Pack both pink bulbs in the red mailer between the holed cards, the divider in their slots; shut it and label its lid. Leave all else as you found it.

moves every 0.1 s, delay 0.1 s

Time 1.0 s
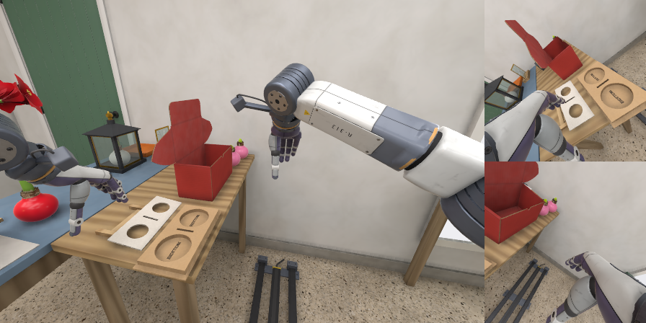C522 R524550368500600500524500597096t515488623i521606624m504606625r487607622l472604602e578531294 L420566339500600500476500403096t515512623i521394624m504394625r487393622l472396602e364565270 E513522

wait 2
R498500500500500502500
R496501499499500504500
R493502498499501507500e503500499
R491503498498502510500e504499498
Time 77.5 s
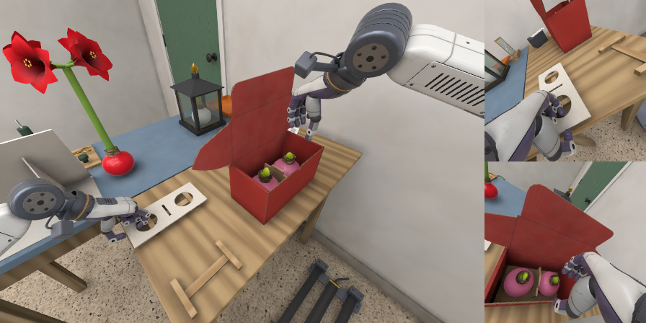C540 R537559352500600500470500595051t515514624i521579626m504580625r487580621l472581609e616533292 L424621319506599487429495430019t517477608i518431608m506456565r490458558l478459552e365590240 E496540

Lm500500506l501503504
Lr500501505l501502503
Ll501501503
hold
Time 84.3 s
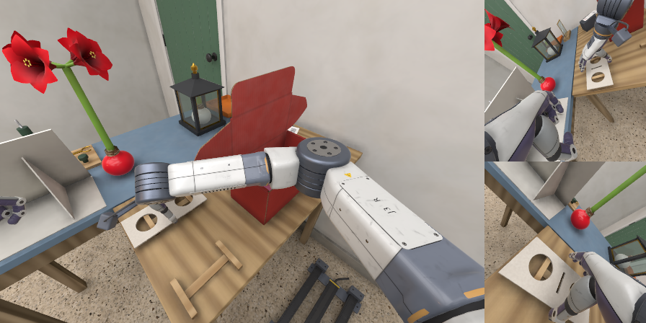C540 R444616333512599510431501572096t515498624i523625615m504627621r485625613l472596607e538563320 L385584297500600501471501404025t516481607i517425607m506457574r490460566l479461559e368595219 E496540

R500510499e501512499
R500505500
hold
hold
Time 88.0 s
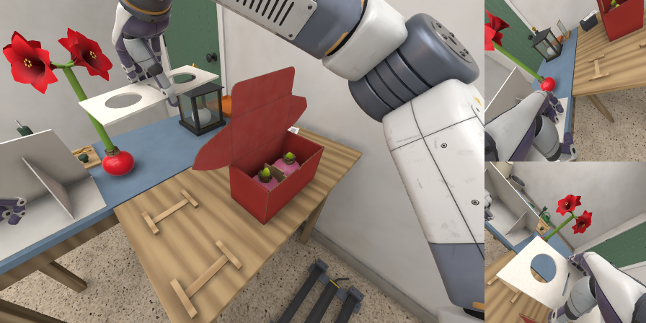C540 R461528338507598517426494566096t515494624i523613621m504611625r487613620l472596607e551517313 L385584297500600501471501404025t516481607i517425607m506457574r490460566l479461559e368595219 E496540

R528452500
R532454500499501500500
R538459500499502500500
R544466500499502499500e524486489
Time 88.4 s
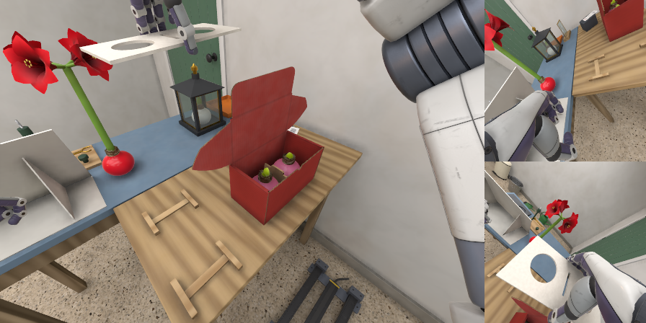C540 R473508338508598515427496568096t515494624i523613621m504611625r487613620l472596607e555508308 L385584297500600501471501404025t516481607i517425607m506457574r490460566l479461559e368595219 E496540

R550480500499502499500e536488488
R554494500498502499500e544496491
R552511501498502499500e547510497
R548525504498502499500e546521502
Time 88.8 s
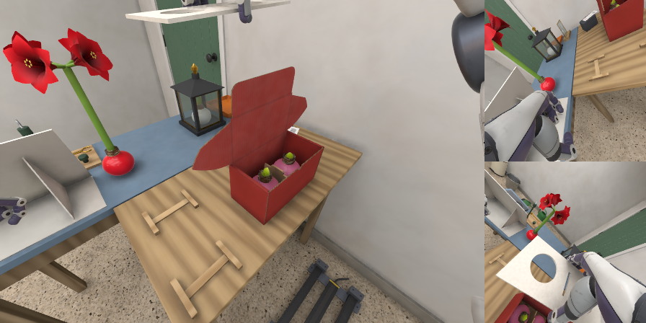C540 R494502338510599513428498570096t515494624i523613621m504611625r487613620l472596607e569504303 L385584297500600501471501404025t516481607i517425607m506457574r490460566l479461559e368595219 E496540

R541536506e544527503
R536542507498501499500
R531546508
R527548510499501499500
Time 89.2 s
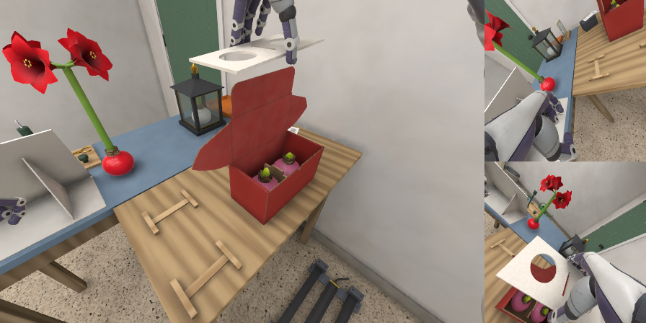C540 R511517340511599511430500571096t515494624i523613621m504611625r487613620l472596607e587514304 L385584297500600501471501404025t516481607i517425607m506457574r490460566l479461559e368595219 E496540

R523549511499501500500
R521551512499501500500
R519552513499501500500
R517553514499501499500
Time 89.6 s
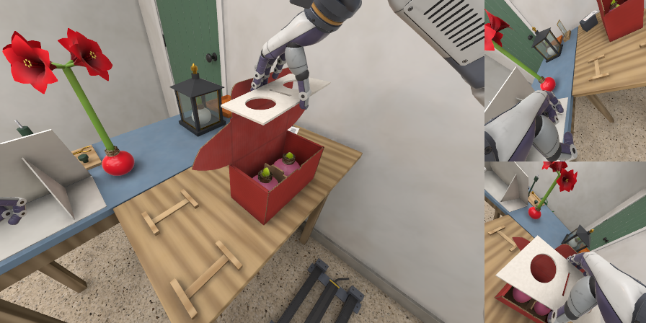C540 R520538344511599510431500572096t515494624i523613621m504611625r487613620l472596607e600528303 L385584297500600501471501404025t516481607i517425607m506457574r490460566l479461559e368595219 E496540

R514552515
R512552517 L500500500
R510553518
R509552519
